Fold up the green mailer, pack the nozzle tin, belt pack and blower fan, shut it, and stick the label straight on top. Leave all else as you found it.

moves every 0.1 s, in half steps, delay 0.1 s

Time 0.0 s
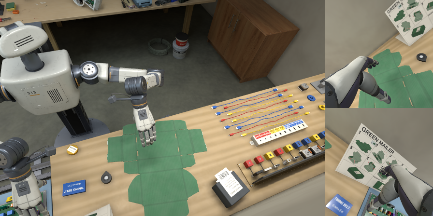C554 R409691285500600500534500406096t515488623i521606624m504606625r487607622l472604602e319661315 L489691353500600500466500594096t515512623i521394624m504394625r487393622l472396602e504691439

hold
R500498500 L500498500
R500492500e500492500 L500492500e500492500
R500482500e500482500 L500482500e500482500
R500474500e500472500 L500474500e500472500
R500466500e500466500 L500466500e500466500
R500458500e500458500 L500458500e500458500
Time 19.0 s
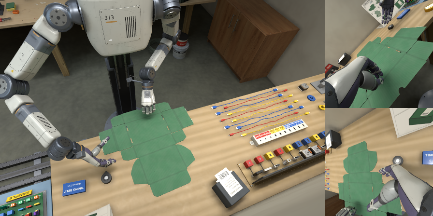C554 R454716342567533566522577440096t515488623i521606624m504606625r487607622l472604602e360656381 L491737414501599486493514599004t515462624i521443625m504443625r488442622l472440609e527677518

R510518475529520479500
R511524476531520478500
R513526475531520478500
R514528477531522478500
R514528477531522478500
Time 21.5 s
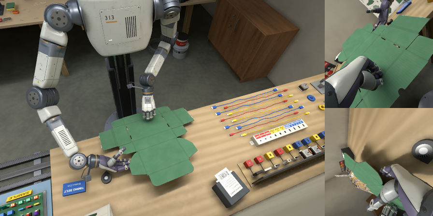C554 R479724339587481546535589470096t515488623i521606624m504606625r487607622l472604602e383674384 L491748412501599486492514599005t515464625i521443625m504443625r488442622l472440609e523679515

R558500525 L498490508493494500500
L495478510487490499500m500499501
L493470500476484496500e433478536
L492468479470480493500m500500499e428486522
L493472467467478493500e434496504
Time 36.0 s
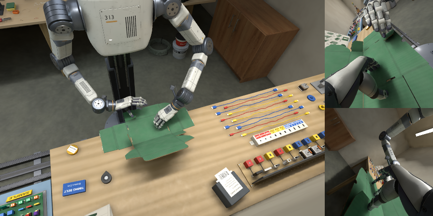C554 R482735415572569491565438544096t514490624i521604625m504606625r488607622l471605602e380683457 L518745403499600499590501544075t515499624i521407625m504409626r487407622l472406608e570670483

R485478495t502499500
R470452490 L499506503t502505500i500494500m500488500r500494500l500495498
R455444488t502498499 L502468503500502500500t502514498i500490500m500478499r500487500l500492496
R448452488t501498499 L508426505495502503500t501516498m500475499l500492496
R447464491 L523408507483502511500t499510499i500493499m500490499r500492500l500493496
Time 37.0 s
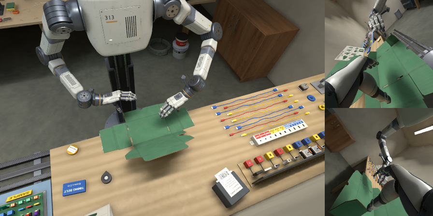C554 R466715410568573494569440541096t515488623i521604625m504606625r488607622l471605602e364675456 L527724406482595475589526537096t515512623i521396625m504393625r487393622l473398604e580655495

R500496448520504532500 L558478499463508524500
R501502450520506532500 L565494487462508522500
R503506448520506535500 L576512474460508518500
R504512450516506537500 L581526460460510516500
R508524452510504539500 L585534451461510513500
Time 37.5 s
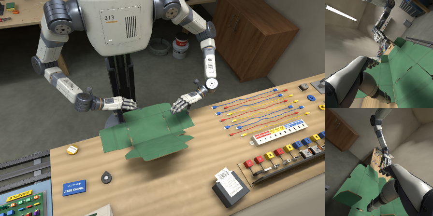C554 R465715399545589505585456529096t515487623i521604625m504606625r488607622l471605602e363678441 L541721403464578449584551519096t515512623i521396625m504393625r487393622l473398603e574659502

R512538455506504539500 L578534451464510514500
R515550460498502539500e549526450 L551522468477506508500
R517558463493502538500e554524459 L520510487
R517562468489500538500e555522463 L503502501499500498500
R516560473489500535500 L499500503
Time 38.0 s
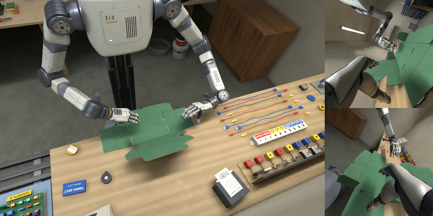C554 R467728387510599503596489527096t515487623i521604625m504606625r488607622l471605602e375685425 L554726395455563437580559503096t515512623i521396625m504393625r487393622l472397603e568671487

R512538481493500523500 L500500500500500500500
hold
R499502498498500501500
hold
R499500503
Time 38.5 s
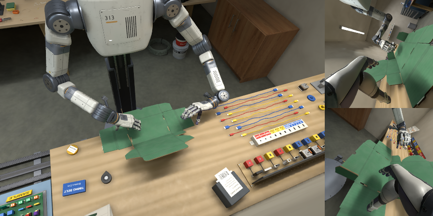C554 R468733385500600500596500527096t515487623i521604625m504606625r488607622l471605602e380687422 L554726394455563437580559503096t515512623i521396625m504393625r487393622l472397603e568671487

hold
hold
hold
R501502502
hold
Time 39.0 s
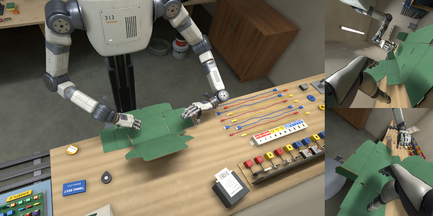C554 R468733385500600500596500527096t515487623i521604625m504606625r488607622l471605602e380687422 L554726395455563437580559503096t515512623i521396625m504393625r487393622l472397603e568671487

hold
hold
hold
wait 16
R501542502 L460510482500502500500e493508493
R501580502500502500500 L429522462
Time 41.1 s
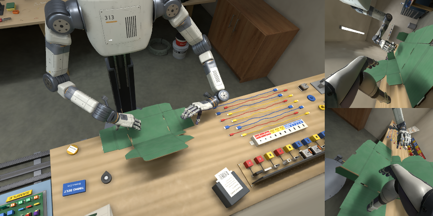C554 R468734385500600500596500527096t515487623i521604625m504606625r488607622l471605602e380687422 L554726395455563437580559503096t515512623i521396625m504393625r487393622l472397603e568671487

R498580504 L427548440
R495548503500502500500 L451564434
R497520502 L456550445
L449518471
Rm499500501 L450480510
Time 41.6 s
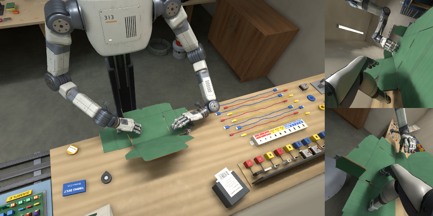C554 R468745385502600500597498526096t515487623i521604625m505606624r488607622l471605602e381687424 L540736382455563437580560502096t515512623i521396625m504393625r487393622l472397603e560679475

L453456542e510484572
Rt500502501m499502502 L442448551t503495502
L429452540t504494502
L420466520t504494502
Rt500502501 L416478501t503495502
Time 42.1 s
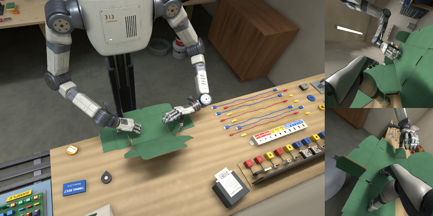C554 R468745385503600500597497525096t515487623i521604625m504605625r488607622l471605602e380687424 L527727389456564437581559502096t514514622i521396625m504393625r487393622l472397603e561676489

Rm500502502 L418496479
Rt500502501 L427514459e472526468
L444530441
Rm500503501 L463536441t501498500
Rm500503500 L488518484t500499500
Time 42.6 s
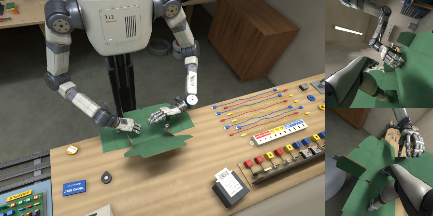C554 R468745385503600500597497525096t515488623i521604625m504606626r488607622l471605602e380687424 L507729382455563437581559502096t516510624i521396625m504393625r487393622l472397603e553682483

L510492534
L530474559
L540468553t499501499
R499516503 L542472537t499502499
Rt500502501 L538474530
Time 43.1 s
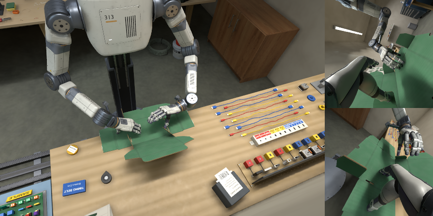C554 R468745385503600500597497525096t515488623i521604625m504606625r488607622l471605602e380687424 L510726389455563437581559502096t516510623i521396625m504393625r487393622l472397603e555679491

L530464540507500503500t499502500e535462540
L527454554515500505500
Rm499503501 L529466553524498508500
L535484540531496511500
L540498529536496513500
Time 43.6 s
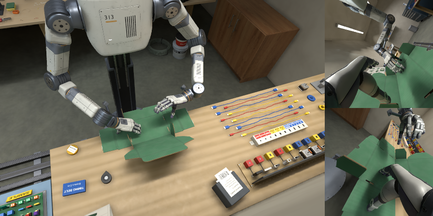C554 R468745385503600500597497525096t515488623i521604625m504606625r488607622l471605602e380687424 L518717400454567442579561508096t515512623i521396625m504393625r487393622l472397603e564669501

Rm500504500 L543502527536496513500
L548506531536496513500
L554510537535496511500e535462506
L567516545533496507500e533460507
L575526552527496505500e525464510
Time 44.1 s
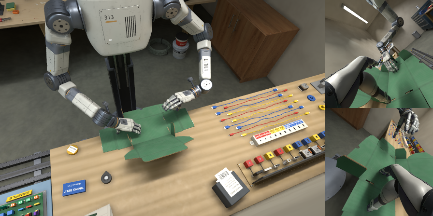C554 R468745385503600500597497525096t515488623i521604625m504606625r488607622l471605602e380687424 L528718409448577463572563529096t515512623i521396625m504393625r487393622l472397603e572661503

L582534555516498499500e516474511
L581542553e506488506
L571560545499502506500e489520490
L557580535494502513500
L533590519490502521500
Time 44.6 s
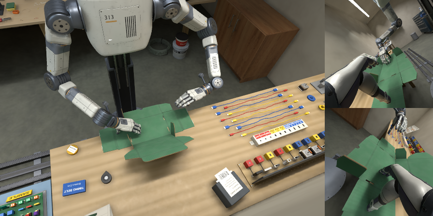C554 R468745385503600500597497525096t515488623i521604625m504606625r488607622l471605602e380687424 L547727422447580471570560538096t515512623i521396625m504393625r487393622l472397603e575657504

Rm500504501 L517590508487502525500
L486570492489502524500
L451542474492502517500
Rm500504501 L439498467497500507500
L458450475501492494500e510470560
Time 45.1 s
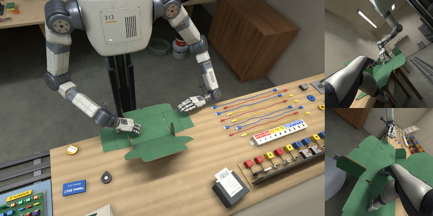C554 R468745385503600500597497525096t515488623i521604625m504606625r488607622l471605602e380687424 L547744423433566465558575531096t515512623i521396625m504393625r487393622l472397603e564674489

L476414484506488487500
Rm500504500 L472402485509488485500
L454410479509492485500
L434422478509496485500
L421438476507502489500e523462518
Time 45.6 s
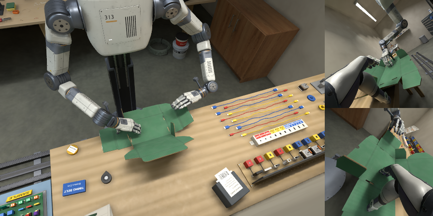C554 R468745385503600500597497525096t515488623i521604625m504606625r488607622l471605602e380687424 L536725418444575465563567540096t515513623i521396625m504393625r487393622l472397603e570660507

L414458472505504492500e517484497
L412476466502506496500t501498500e505508482
L415490466e492526479
L444496479e489522486
L504502502t501498501e498500504
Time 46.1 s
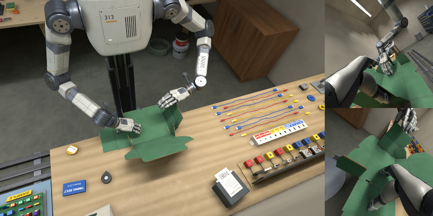C554 R468745385503600500597497525096t515488623i521604625m504606625r488607622l471605602e380687424 L518717412447579469568561540096t515513622i521396625m504393625r487393622l472397603e572659505

L553510521e505482516
L575520533e506480517
L575526536t501497500e503486517
L568532537498500501500t500497500e500490514
L550528546492502498500t499500500
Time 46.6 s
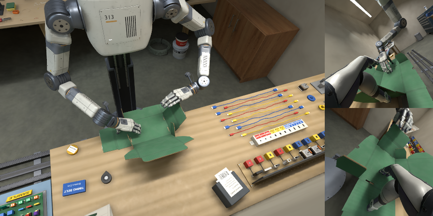C554 R468745385503600500597497525096t515488623i521604625m504606625r488607622l471605602e380687424 L528721418447578469568562540096t516510623i521396625m504393625r487393622l472397603e572657508

Rt500502500 L519520564480504494500t499502500
L489512580471506492500
Rt500503501 L475508587469508491500t500501500
Rm499504500 L478506570474508493500e472482549
Rt501504501 L489504538485504495500e487490525
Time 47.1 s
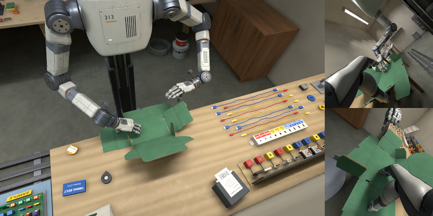C554 R468745385503600500597497525096t515488623i521604625m504607625r488607622l471605602e380687424 L530724433449574457572565526096t515512623i521396625m504393625r487393622l472397603e567654518

L498502508494502499500e497496507
Le502500499
Rm500503501
Rt501504501
Rt501505501
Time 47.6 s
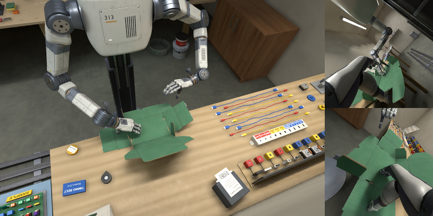C554 R468745385503600500597497525096t515488623i521604625m504607625r488607622l471605602e380687424 L528725438449572453574565520096t515512623i521396625m504393625r487393622l472397603e565652521

hold
Rt501505501 L502502499
Rt500503500
hold
hold
hold
Rt500503501m499502501
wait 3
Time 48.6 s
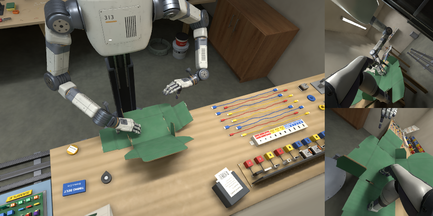C554 R468745385503600500597497526096t515489623i521604625m504606625r488607622l471605602e380687424 L528725438449572453574565520096t515512623i521396625m504393625r487393622l472397603e565652521

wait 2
Rt501503501
hold
Rm500502501
hold
L497514499493502497500
L494532502484506494500
Rt500503500 L488554496480506491500
Rm500503500 L485568488483506492500
L480576480
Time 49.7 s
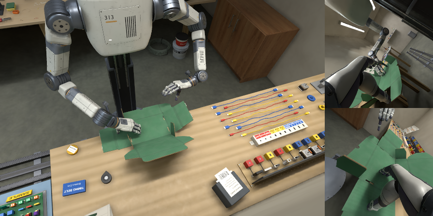C554 R468745385503600500597497525096t515490623i521604625m504606625r488607622l471605602e380687424 L527732437451570448577563511096t515512623i521396625m504393625r487393622l472397603e560660519

L477574472496502498500e474556455
Rt500503501 L465552470
Rm500502501 L452520473
L455476481
L469438489
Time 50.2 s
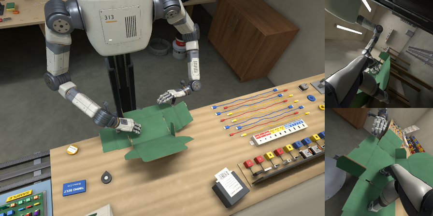C554 R468745385503600500597498525096t515489623i521604625m504606625r488607622l471605602e380687424 L519744431451569446578562509096t515517621i521396625m504393625r487393622l472397603e554668514

L469418484t499492503e523464528
L458420475t499488504e521470518
Rt501503501 L442434464t500488504e510490505
L432454460t500492502e497508495
L427484459e484528482
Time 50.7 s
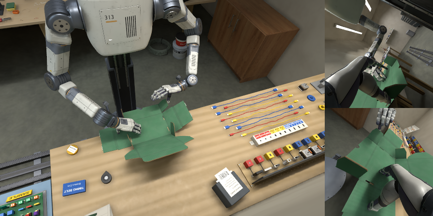C554 R468745385502600500597498525096t515490623i521604625m504607625r488607622l471605602e380687424 L510728427452569447578562509096t515511623i521396625m504393625r487393622l472397603e558663518

Rt501502500 L427510459t499497501e471540473
L433538465e461548468
L442560473t499499500
Rt501502501m499501501 L463554486t499500500
Rm499500501 Lt500501499
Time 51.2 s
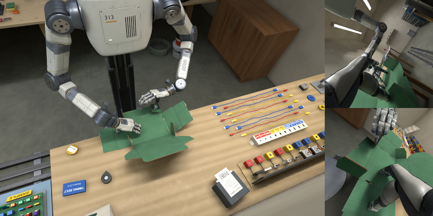C554 R468745385502600500597498526096t515490623i521604625m504608625r488607622l471605602e380687424 L492733418451569446578562509096t514508624i521396625m504393625r487393622l472397603e549674511

L509488504t501502499
L525458510t502503499
Rt502502500 L540442518t502503499
Rm500500501 L548448524
L548460527t501502500
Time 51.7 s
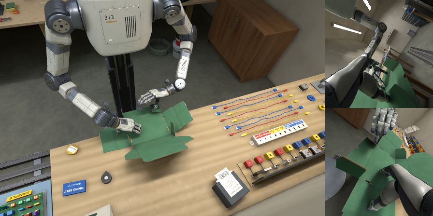C554 R468745385502600500597498526096t515490623i521604625m504607625r488607622l471605602e380687424 L495728420451569446578562509096t515510623i521396625m504393625r487393622l472397603e552670514

L544470524t500501500e530462521
L530460526499498506500e522460527
Rt502503501m499499501 L518444529496494512500e507458538
L501450535493490519500
L487474536490484525500
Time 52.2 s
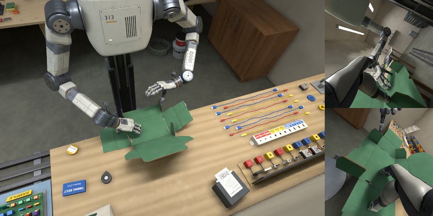C554 R468745385503600500597498526096t516490623i521604625m504607625r488607622l471605602e380687424 L504716428449565444575566509096t515512623i521396625m504393625r487393622l472397603e557658524

L479500534489480531500
Rt502503501 L478512533487480532500e398526536
L479528527489480531500e388538521
L479542523489482531500e385546502
Rt502502500m500499501 L479560516489482531500e391556477
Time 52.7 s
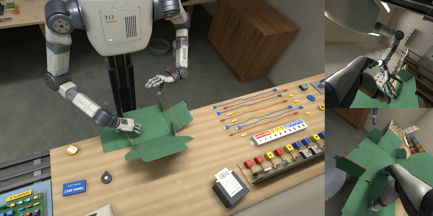C554 R468745385502600500597498526096t515490623i521604625m504607625r488607622l471605602e380687424 L499716436445546430554583513096t515512623i521396625m504393625r487393622l472397603e533664531

L480574510489482531500e392564452
Rm500498501 L481586507489480531500e401570433
Rt502503501 L480588506489482531500
L485566502492486521500
L492532498498494511500
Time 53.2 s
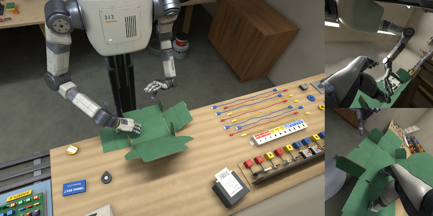C554 R468745385502600500597498526096t515490622i521604625m504607625r488607622l471605602e380687424 L494732438448525418530595510096t515512623i521396625m504393625r487393622l472397603e514677519

hold
Rt501503501m499498502 L502502499
hold
hold
hold
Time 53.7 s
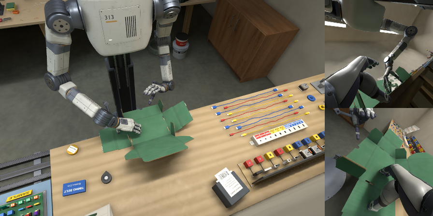C554 R468745385503600500597498526096t515490623i521604625m504607625r488607622l471605602e380687424 L493736438449521417525596509096t515512623i521396625m504393625r487393622l472397603e513680514

Rt501502500
Rm499498501
hold
hold
Rm500497502
Rt502502501
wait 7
Rm499497501
Rt501502500
hold
hold
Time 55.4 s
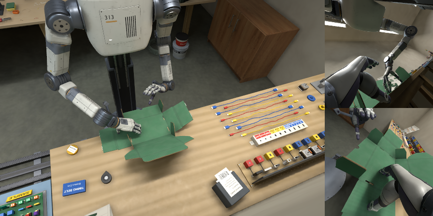C554 R468745385503600500597497526096t515490622i521604625m504607625r488607622l471605602e380687424 L493736438449522417526596509096t515512623i521396625m504393625r487393622l472397603e513680515

R495518503 L492508484
R493522504 L477518460
R492524503 L467524440
L463526434
Rm500496502 L472506444507502496500
L486474459516506492500
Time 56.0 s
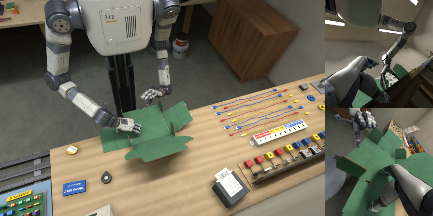C554 R468745386502600500597498526096t515490622i521604625m503607625r488607622l471605602e380687424 L488740429449521417525596509096t515512623i521396625m504393625r487393622l472397603e510684506

Rt502502501m500496502 L498454475527512487500
L503458482533514484500e529466565
L503468479534514483500
Rm501496502 L505476478534514483500t496498501
L504478476534516483500t495497501
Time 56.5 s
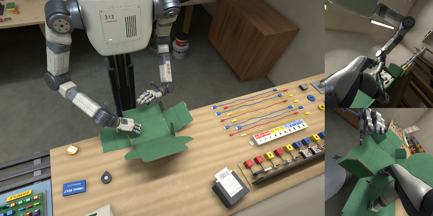C554 R468745385502600500597498526096t515490623i521604625m503607625r488607622l471605602e380687424 L485734423445544429537589526096t518514622i521396625m504393625r487393622l472397603e513679517

Rm501495502 L505482478534516483500
L507486477534516483500t494495501
R492524503502500506500t502502500 L507490477536516482500
L507494477536516482500t494496500
L509498480536516482500t494498500
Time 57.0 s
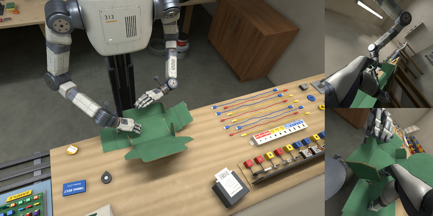C554 R468745385502600500597498525096t515490623i521604625m504607625r488607622l471605602e380687424 L486731419445569453552572545096t517512623i521396625m504393625r487393622l472397603e528676519

Rm501494502 L509502480537512484500t494499499
L510504479537506484500
Rm502493502 L512508478536494482500
L514510477533484481500t494499499
L514510477529478482500t494498500
